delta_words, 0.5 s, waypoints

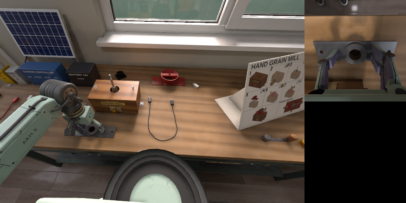R -273 521 247, 0 100 0, -100 0 7, 80. Base. Camera 1343, 0 79 61, 100 0 0

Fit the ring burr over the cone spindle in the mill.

R up 1 close 37 B500500500
